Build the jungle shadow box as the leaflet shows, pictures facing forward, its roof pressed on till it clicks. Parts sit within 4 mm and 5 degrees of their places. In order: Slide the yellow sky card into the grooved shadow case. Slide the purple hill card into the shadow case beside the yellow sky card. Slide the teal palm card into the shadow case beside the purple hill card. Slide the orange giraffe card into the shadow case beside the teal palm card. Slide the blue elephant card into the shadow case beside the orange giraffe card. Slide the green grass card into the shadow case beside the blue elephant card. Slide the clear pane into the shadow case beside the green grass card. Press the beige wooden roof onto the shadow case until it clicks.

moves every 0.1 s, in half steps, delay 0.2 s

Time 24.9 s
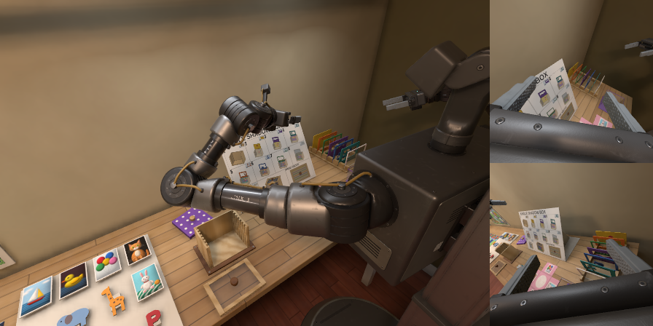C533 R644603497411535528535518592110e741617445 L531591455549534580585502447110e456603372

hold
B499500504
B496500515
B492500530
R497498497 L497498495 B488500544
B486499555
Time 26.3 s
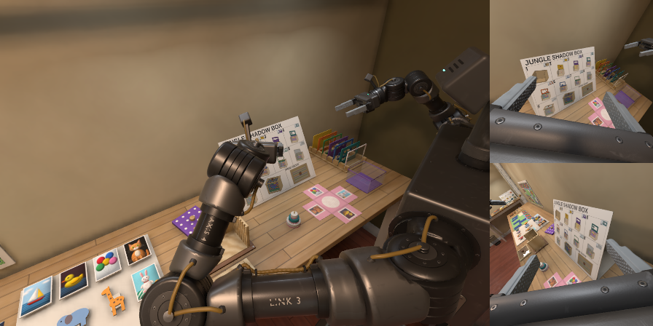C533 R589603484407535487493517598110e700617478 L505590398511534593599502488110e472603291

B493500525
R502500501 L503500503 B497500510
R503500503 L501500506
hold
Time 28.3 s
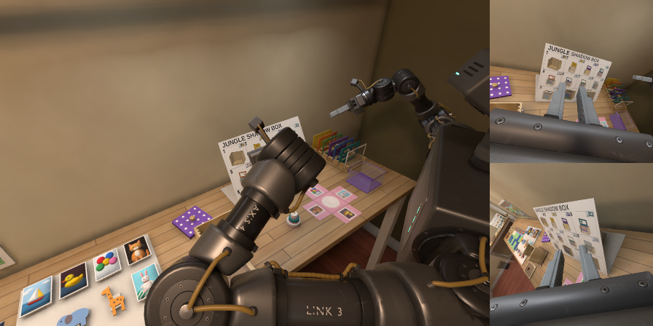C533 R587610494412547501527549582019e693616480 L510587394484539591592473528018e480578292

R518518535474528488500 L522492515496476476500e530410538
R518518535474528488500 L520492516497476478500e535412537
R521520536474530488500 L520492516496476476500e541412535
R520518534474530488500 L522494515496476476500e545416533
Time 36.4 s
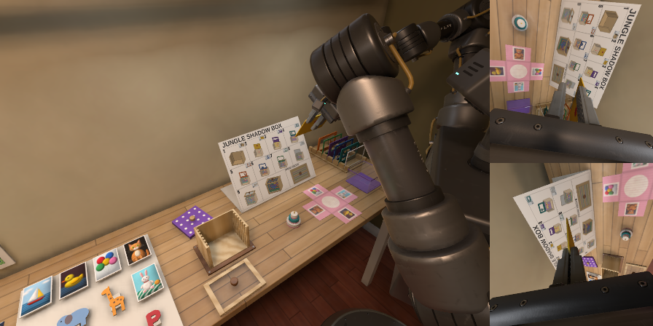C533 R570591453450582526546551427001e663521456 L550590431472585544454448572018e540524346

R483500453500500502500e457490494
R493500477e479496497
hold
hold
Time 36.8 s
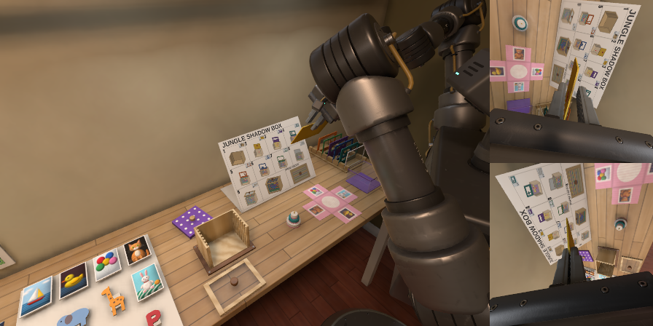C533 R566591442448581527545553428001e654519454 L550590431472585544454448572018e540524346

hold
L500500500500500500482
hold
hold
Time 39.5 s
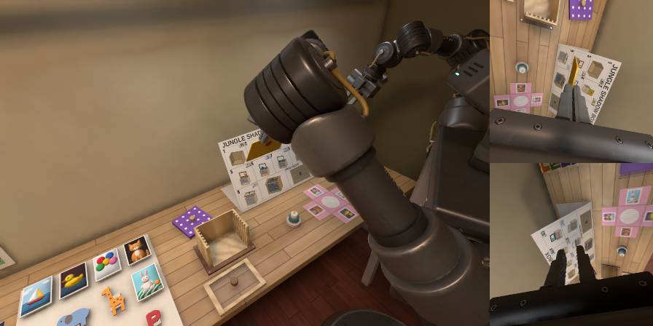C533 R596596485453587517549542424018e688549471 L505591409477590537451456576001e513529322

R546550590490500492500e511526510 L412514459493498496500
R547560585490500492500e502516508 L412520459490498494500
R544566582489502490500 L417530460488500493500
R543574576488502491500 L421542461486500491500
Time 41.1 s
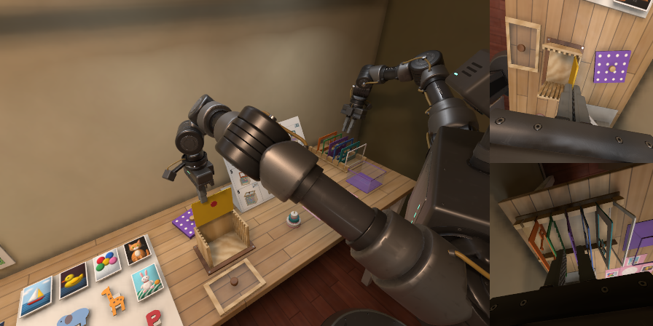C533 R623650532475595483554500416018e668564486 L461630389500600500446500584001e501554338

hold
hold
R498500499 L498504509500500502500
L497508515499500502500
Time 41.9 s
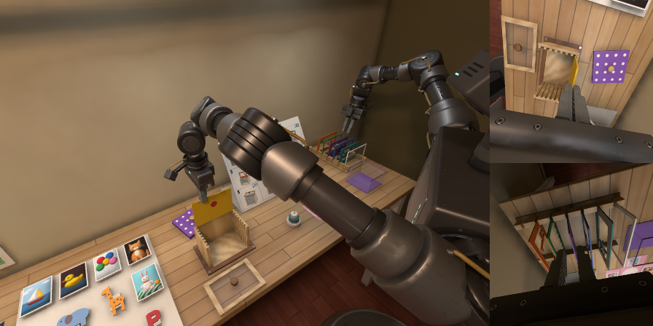C533 R623650533475596484554500416018e668564486 L461631391499600499446500584001e502555341

hold
hold
L500502502
L500508500
L500512500
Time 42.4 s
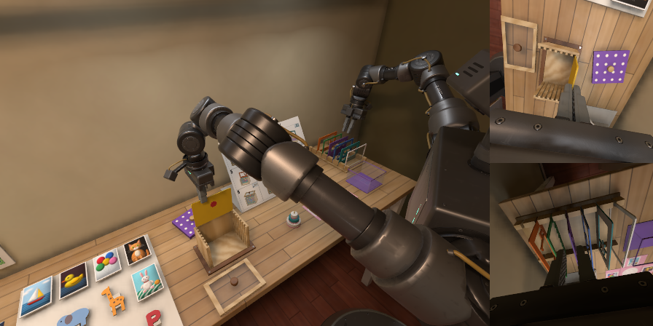C533 R623650532475596484554500416018e668564486 L461631391499600499446500584001e502555341

L500512498
L500510498
L500498500
hold
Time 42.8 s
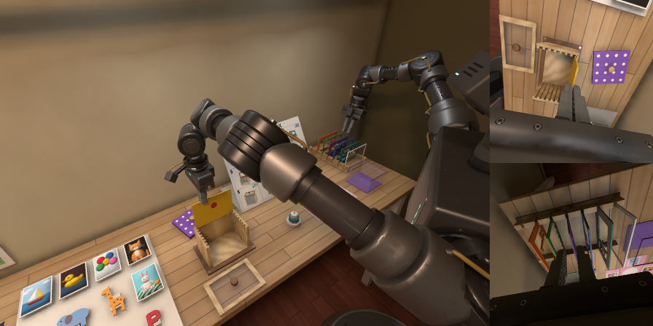C533 R623650532475596484554500416018e668564486 L461632391499600499446500584001e501556341

hold
hold
hold
hold
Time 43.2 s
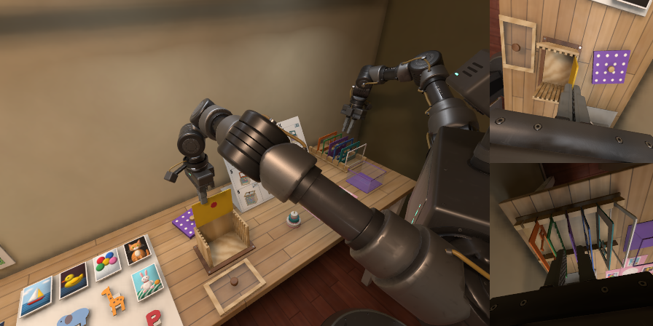C533 R623650532475596484554500416018e668564486 L461632391499600499446500584001e501556341

L501494496
L503490493500502502500
L501490494
hold
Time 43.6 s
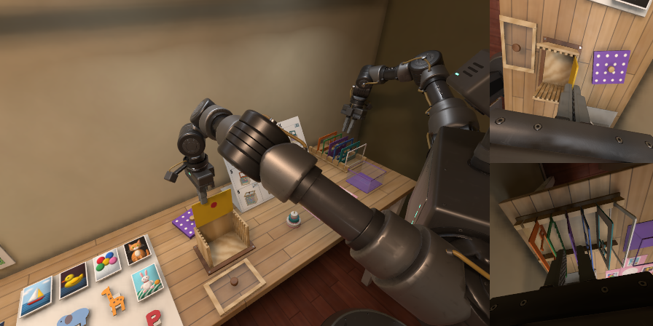C533 R623650532475596484554500416018e668564486 L461631391499600499446500584001e501555340

L500500498
hold
hold
R500508500 L500512500500498498500
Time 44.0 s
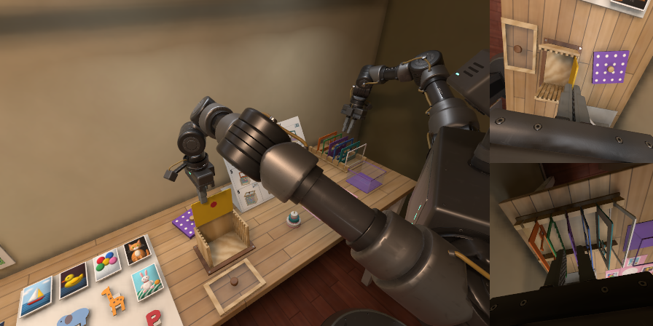C533 R623650532475596484554500416018e668564486 L461631390498600499446500584001e501555340

R502516500 L500526502
R502524500 L500544502
R500526500 L500556500
R500526500 L500574498
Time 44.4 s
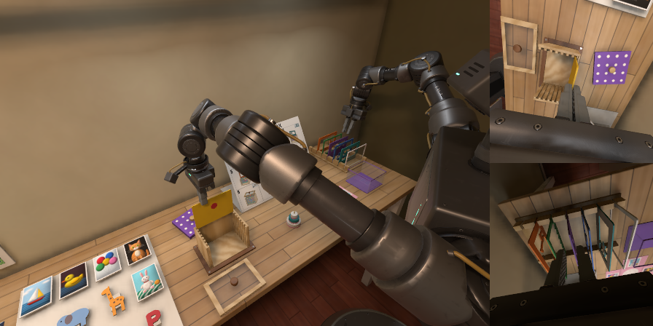C533 R624652532475596484554500416018e668566487 L461634390499600499446500584001e500558340

R502524500 L500582498
R502520500 L500578500
R500516500 L500562500
R500510500 L500536500
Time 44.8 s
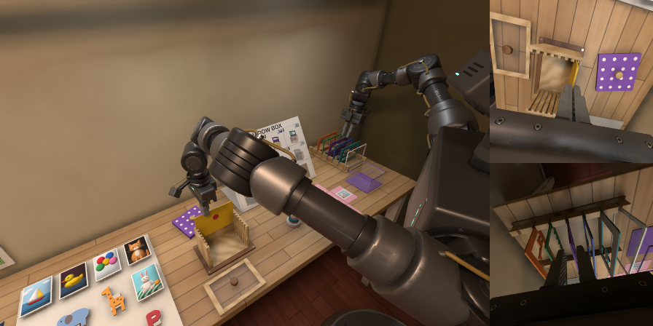C533 R624657532475596484554500416018e668568488 L461649390499600499446500584001e495566339

hold
hold
hold
hold
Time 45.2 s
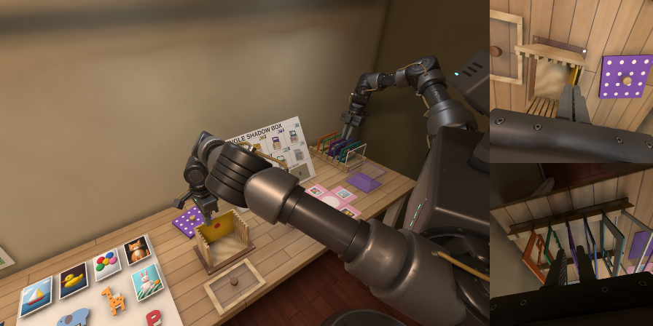C533 R624659532475596484554500416018e668569488 L461656390499600499446500584001e494569339

R500498500500500500482 L500500500500500500517
hold
hold
R500500498
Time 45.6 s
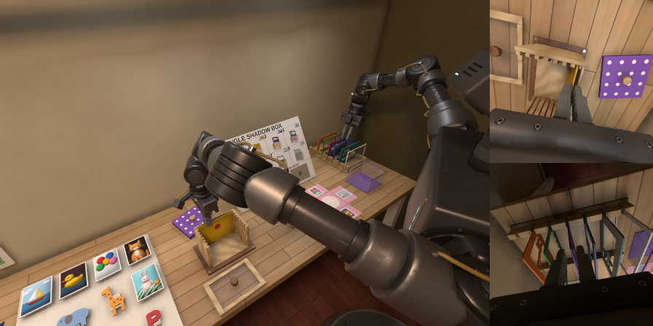C533 R624659532475596484554500416006e668569488 L461656390499600499446500584018e494569339

hold
hold
R500488500 L502488500
R500468500 L502468500
R500442500500502500500 L504446501502500500500
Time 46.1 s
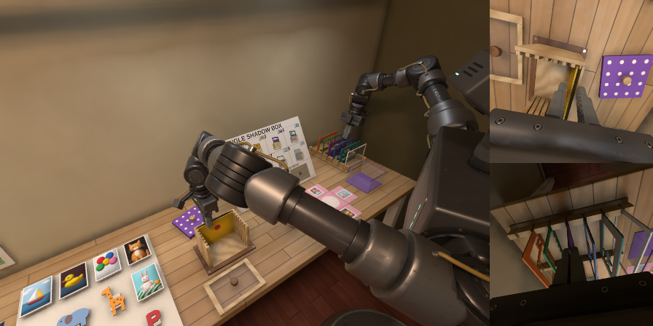C533 R624659532475596484554500416002e669569488 L461656390499600499446500584018e494569339

R501420498 L509428504506500501500
R499404496500500502500 L518416506509500504500
R494392491503500503500 L525414510512502505500
R490388482507500504500 L532412515514502507500
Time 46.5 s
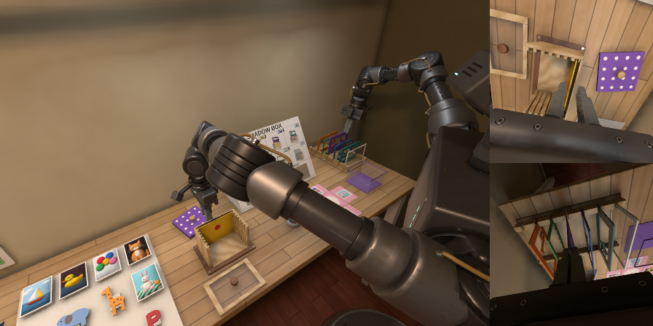C533 R624646532475596485553500415002e669561485 L462644391498600502446498584018e496561335

R483390473514500507500 L535414516514500509500
R475392463519500512500 L539412517515500511500
R469396454522500513500 L539414516515500511500
R464404445522500515500 L541416517514500509500
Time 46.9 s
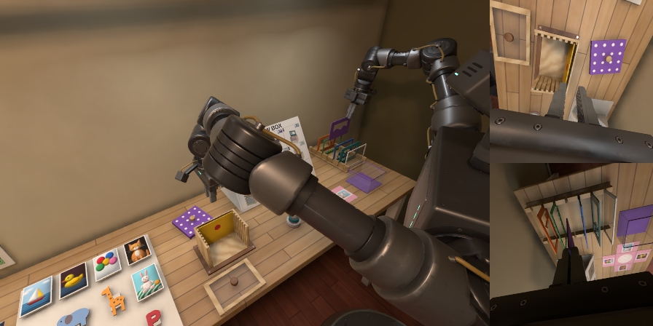C533 R621624529471595492553509416002e676551477 L469626394493599511447487584018e498550327

R458412436522500515500 L544418520514500509500
R452422429520500514500 L550424521514500509500e525454476
R449432422517500512500 L555428524514500509500
R445444414515500511500 L561432525514500507500
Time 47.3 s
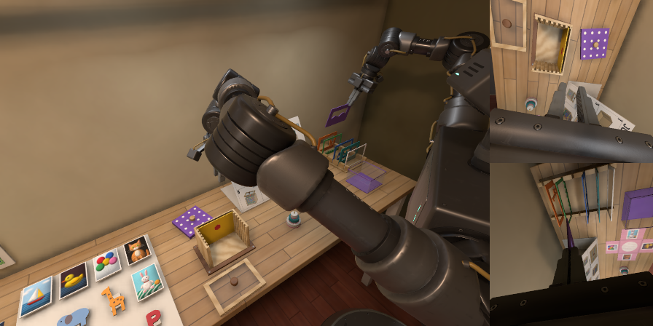C533 R613605517461592507551528419002e689548470 L478609398486597521448474582018e502540322

R441458409512498509500 L568440525512500505500
R439470408510498506500 L572448528510502506500
R436482404507500504500 L575456530510502506500
R436490402505500505500 L579464531510500506500
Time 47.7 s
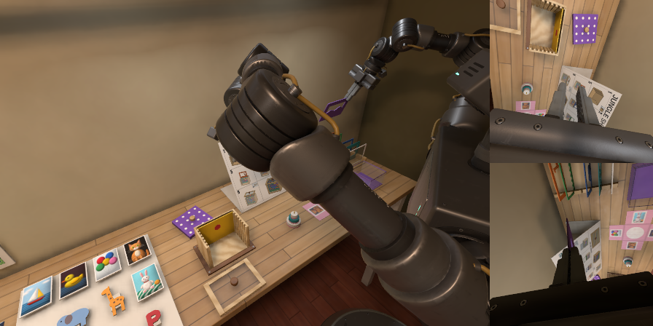C533 R602594499455588517549540422002e691544466 L491596403480593530450464579018e507533320

R435494400505500505500 L584470532509500504500
R437496400505498503500 L585476531507500503500e541474525
R437498400503498503500 L587480531505500503500e553468524
R438498402503498503500 L587484531505500503500e559466523
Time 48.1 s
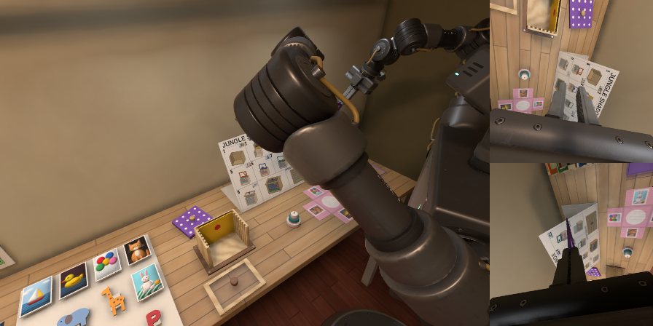C533 R589592480453585522547546424002e684534461 L507589409477590536452457576018e515528324

R435498400503500503500e429442468 L590486532505502503500e557472525
R435496400503500503500e419452478 L587486531505500503500
R436498404503500503500e411466490 L585486531507500503500
R443498415503498503500e412476494 L586486533507500503500
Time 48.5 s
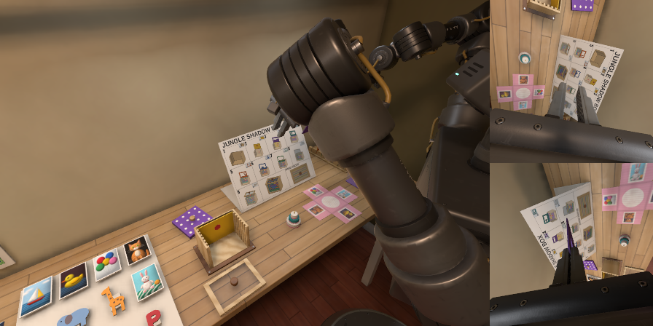C533 R577591460451583525546549426002e670523455 L525585416475589539453454575018e526522330

R455500433503498503500e425484495 L586488535505502503500
R473498455e450490496 L579500539505500503500
R489500478e475498500 L568516544
R497500495 L543530541502500501500
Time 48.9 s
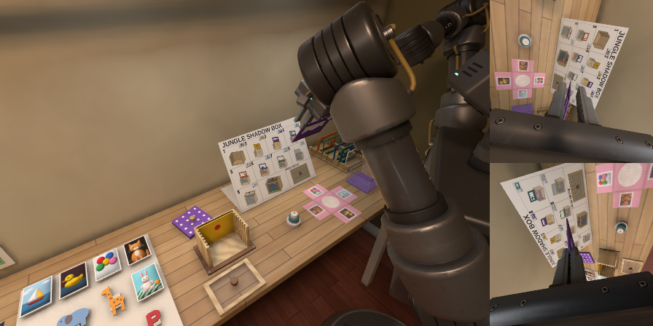C533 R566591444449582527545552428002e655518453 L542583423473586542454450573018e538520337

L518534535
L503528522
L498514509
hold
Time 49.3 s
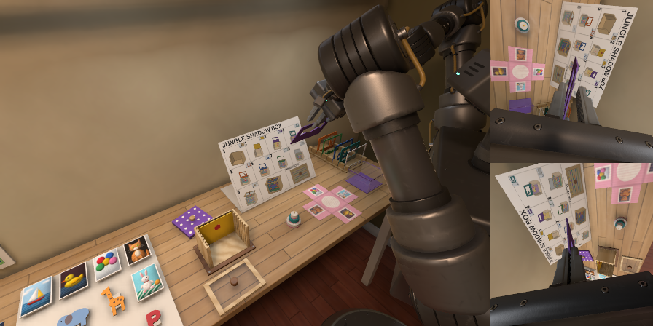C533 R566591442448582526545552428002e654519453 L550589430472586543454448572018e542523345

hold
hold
L500500500500500500482
hold
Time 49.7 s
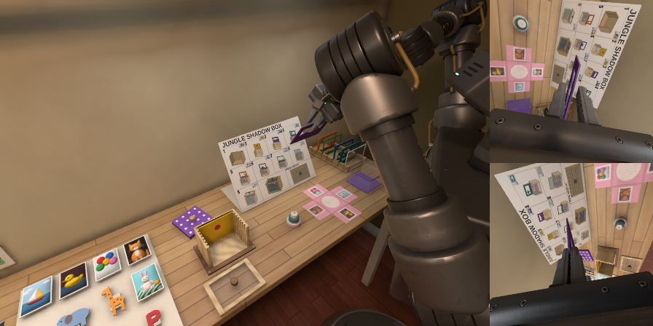C533 R566591442448582526545552428002e654519454 L550590431472585544454448572018e542523346

hold
hold
hold
hold
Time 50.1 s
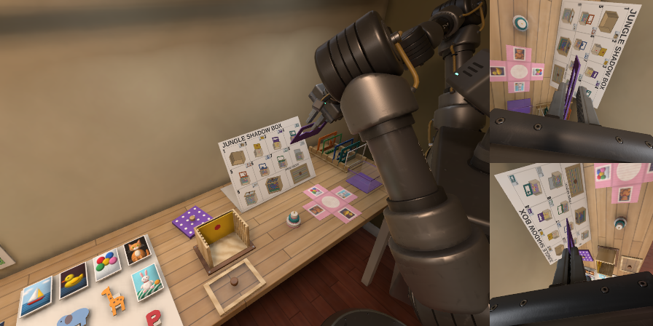C533 R566591442449582526545552428002e654519454 L550590431472586544454448572018e542523345

hold
hold
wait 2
R500498502500502500517
hold
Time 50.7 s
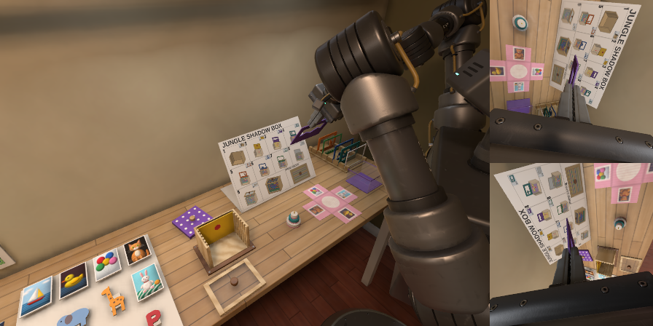C533 R566591442449582526546552428002e654519454 L550590431472585544454448572001e542523345

hold
hold
R512492499 L488500493
R533476500 L467502483
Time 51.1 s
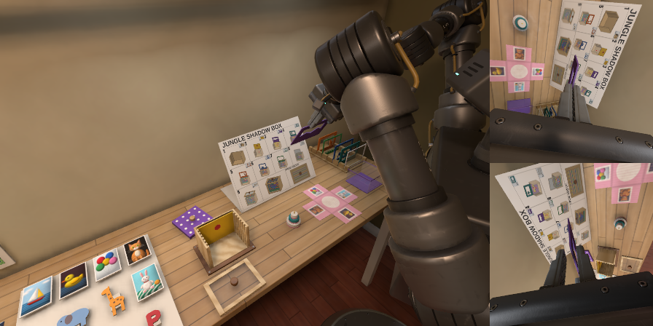C533 R566591442449582526545552427019e654519453 L550590431472586544454448572001e542523345

R555472516 L442502473498500499500
R572482543498498499500 L423502463495500497500
R576502568495500497500 L414502457495500495500
R571520584493500496500e580580559 L407504456495500497500e438504447
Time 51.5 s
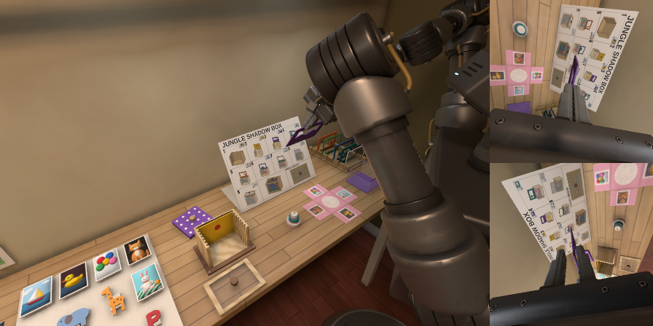C533 R576586446449582526546552427019e667523456 L540590426473586542454450573001e533524340

R567528591495500495500e570588560 L405506457495500497500e444506447
R567530593495500495500e565590550 L403504453495500497500e447508449
R568530589494500493500e566576527 L406502452495500497500e449512450
R568532589492500494500e564562510 L406502452495500497500e454514453
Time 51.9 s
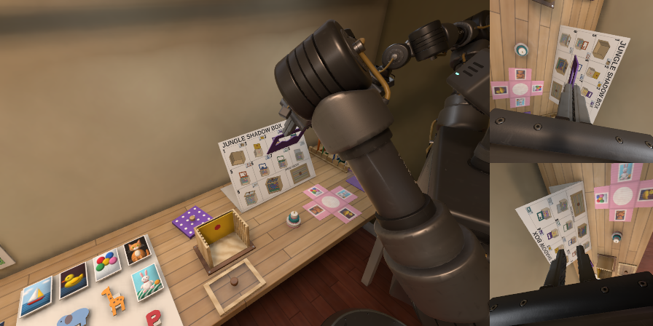C533 R588590462450584522547547426019e683540467 L523591418475588540453453575001e521526329

R566534589492502494500e559552498 L406504452493500497500e459514456
R566542589492502494500e552544496 L403506453493500497500e463514457
R563552586492500492500e543534492 L405510455493500496500
R563560582489500490500e531522491 L407516454492500494500
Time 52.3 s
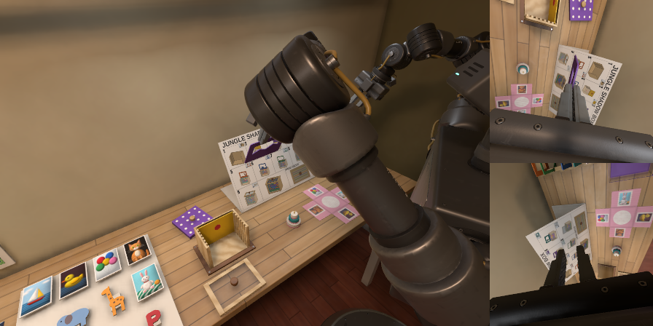C533 R602597479453587517549541423019e696552468 L504592408477590536452457577001e512528320

R559566574488502491500e522510489 L409526456490500494500
R558574571488502491500e512516499 L412538457486498493500
R555582567487502489500 L419550460481498490500
R554590563485502487500 L426562464478500487500
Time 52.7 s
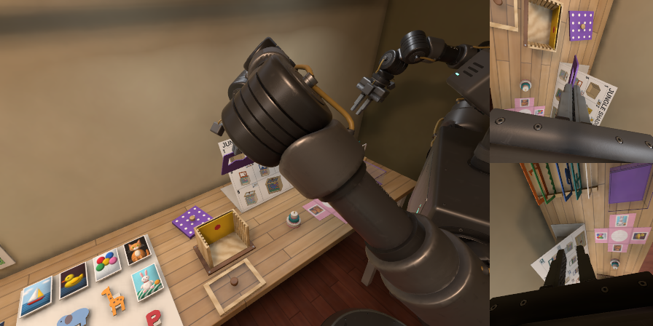C533 R614610495458590509551531420019e701557467 L485596399481593531450464579001e506533316

R548596556482502486500 L435574470476500485500
R545598551482500486500 L442586473474500486500
R544598545483500488500 L455590476474500486500
R541594544483500488500 L465590482476500487500
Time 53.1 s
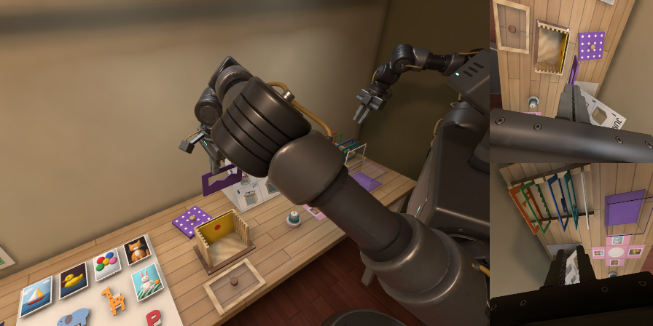C533 R624628507466594498553517417019e698564473 L470609392491598515448482583001e502541325

R538584538485502489500 L476578487483498490500
R530568532488500491500 L486566493490498494500
R519542520 L495542495
R510516506 L499520496
